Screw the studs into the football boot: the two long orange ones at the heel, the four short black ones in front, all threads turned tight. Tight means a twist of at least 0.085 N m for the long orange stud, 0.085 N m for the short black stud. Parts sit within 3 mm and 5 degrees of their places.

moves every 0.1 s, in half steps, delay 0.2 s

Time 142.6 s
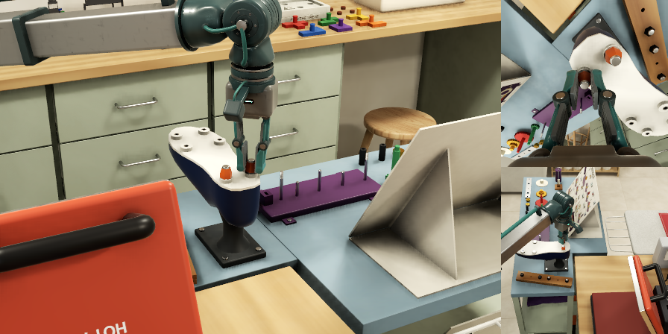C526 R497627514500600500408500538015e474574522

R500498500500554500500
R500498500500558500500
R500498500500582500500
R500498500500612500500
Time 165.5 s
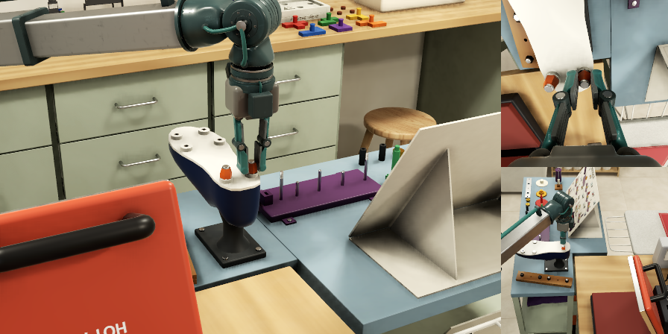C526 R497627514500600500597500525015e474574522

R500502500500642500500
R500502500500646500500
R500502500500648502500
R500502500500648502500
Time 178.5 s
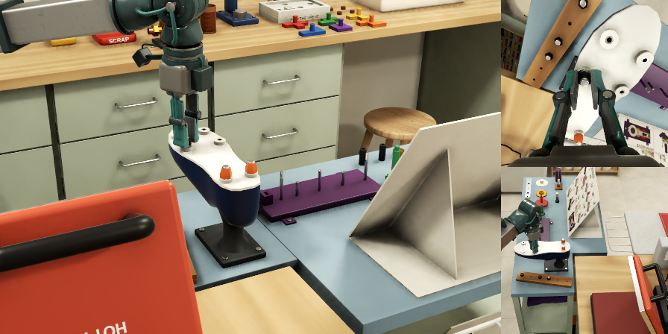C526 R469627538500600500560500580015e446575544

R500500500500636500500
R500500500500642500500
R500500500500644500500
R500500500500646500500
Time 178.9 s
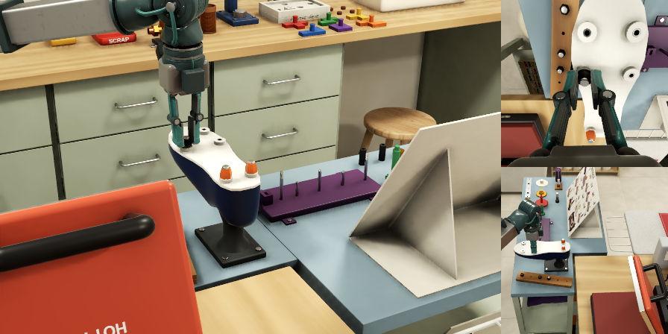C526 R469627538500600500595500530015e446575544

R500500500500646500500
R500500500500648500500
R500500500500646500500
R500500500500646500500
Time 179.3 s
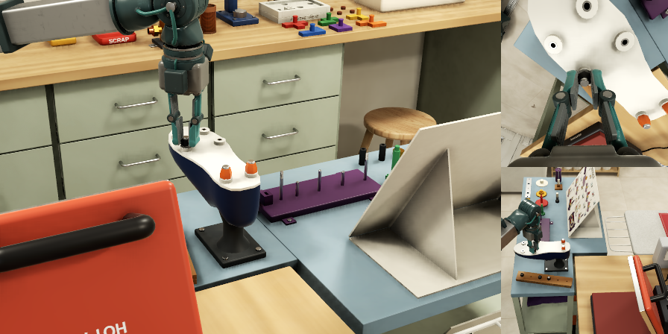C526 R469627538500600500589500455015e446575545

R500500500500646500500
R500500500500648500500
R500500500500648500500
R500500500500648500500
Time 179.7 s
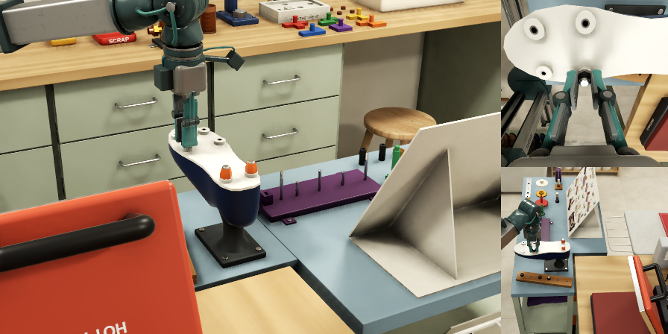C526 R469627538500600500531500405015e446575545

R500500500500646500500
R500500500500646500500
R500500500500646500500
R500500500500646500500
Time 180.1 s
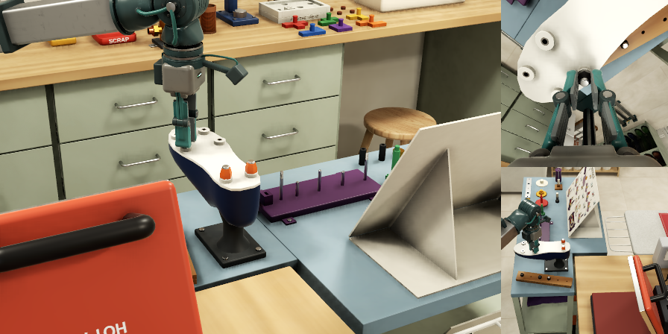C526 R469627538500600500455500411015e446575545

R500500500500648500500
R500500500500648500500
R500500500500648500500
R500500500500646500500
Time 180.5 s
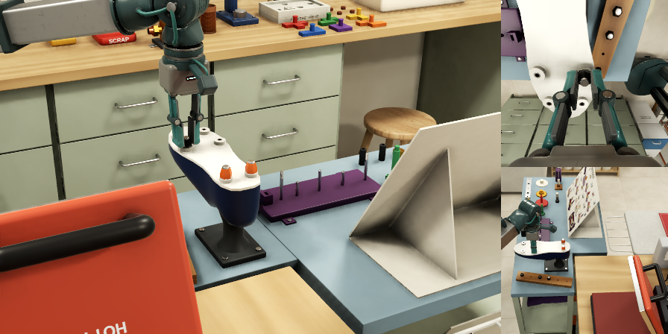C526 R469627538500600500405500468015e446575544

R500500500500646500500
R500500500500646500500
R500500500500648500500
R500500500500648500500
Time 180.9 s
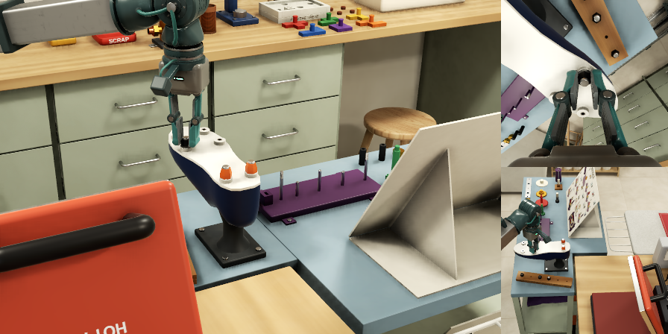C526 R469627538500600500411500545015e446575544

R500500500500648500500
R500500500500640500500
R500500500500602500500
R500500500500560500500
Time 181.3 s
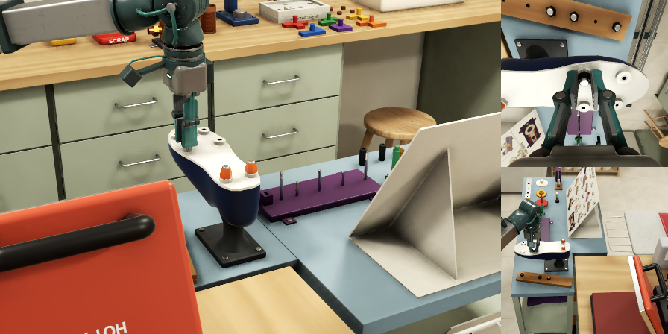C526 R469627538500600500469500595015e446575544

hold
hold
hold
hold
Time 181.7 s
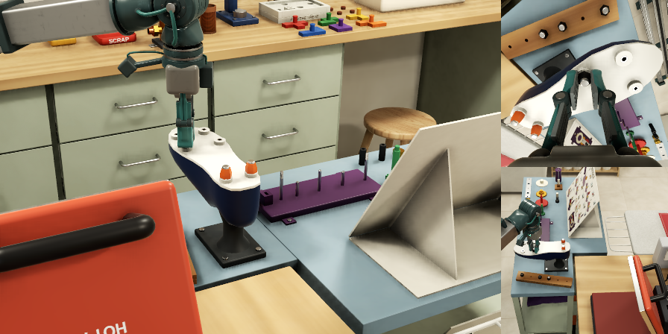C526 R469627538500600500503500600015e446575544

R500500500500500500510
hold
hold
hold
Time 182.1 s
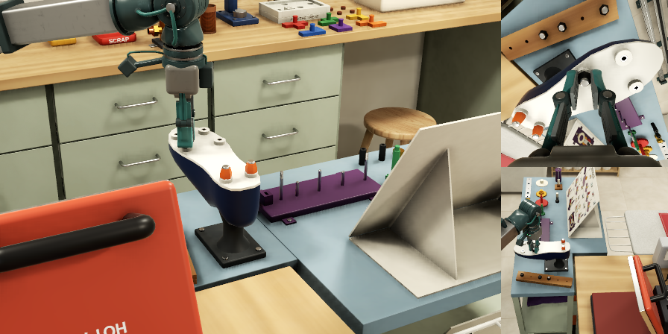C526 R469627538500600500504500600018e446575544

R500500500500496500500
R500500500500474500500
R500498500500444500500
R500498500500406500500
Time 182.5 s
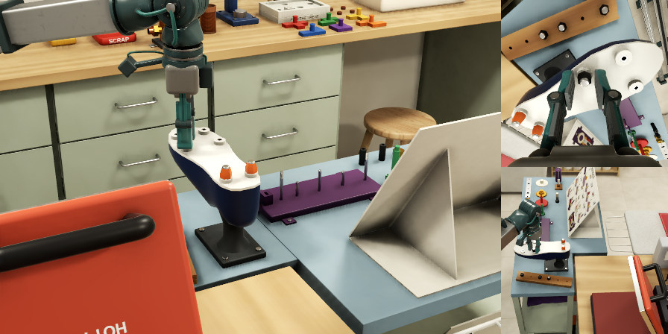C526 R469627538500600500501500600026e446575544

R500498500500376500500
R500500500500358500500
R500500500500348500500
R500500500500346500500
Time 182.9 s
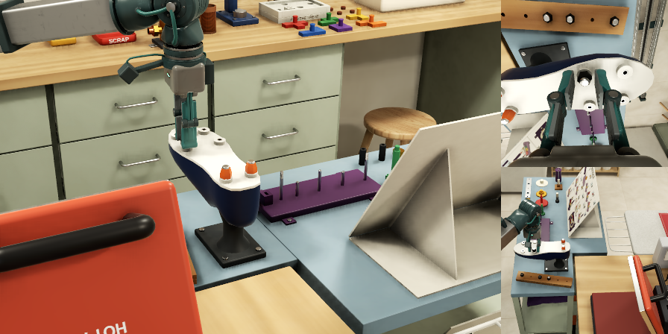C526 R469626538500600500447500585026e446575544

R500500500500344500500
R500500500500344500500
R500500500500344500500
R500500500500344500500
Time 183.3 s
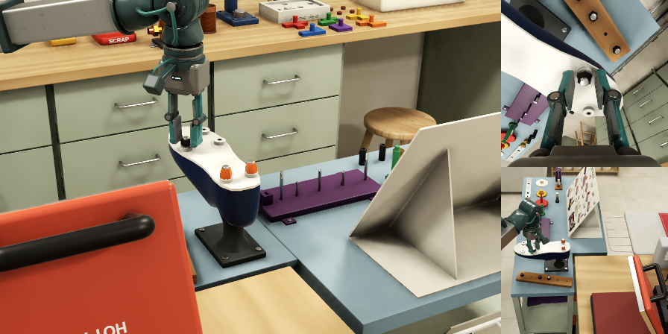C526 R469626538500600500402500519026e446575544

R500500500500344500500
R500500500500344500500
R500500500500344500500
R500500500500344500500
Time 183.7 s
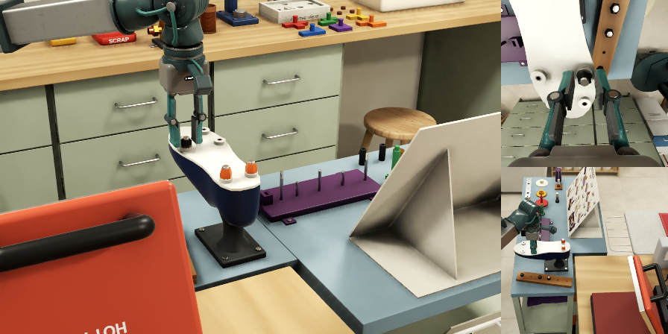C526 R469626538500600500420500440026e446575544

R500500500500346500500
R500500500500346500500
R500500500500344500500
R500500500500344500500
